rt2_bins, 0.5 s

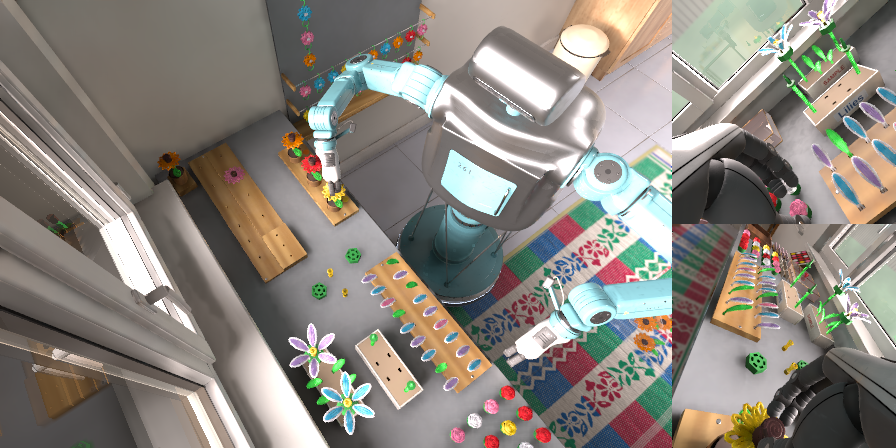R 346 -356 151, -1 0 -100, 74 68 0, 20, tips 15 27 124, 24 60 125, 7 63 125. L 471 312 202, 0 0 -100, -97 25 0, 28, tips 15 -25 124, 24 -68 126, 6 -68 125. Base. Camera 880 120 1248, -35 -31 -88, -62 78 -3

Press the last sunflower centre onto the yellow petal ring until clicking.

0 128 128 128 128 128 128 195 127 121 129 129 132 129 128 132 129 128 128 128 128 128 128 182 128 128 128 128 128 128 128 128 128 128 128 128
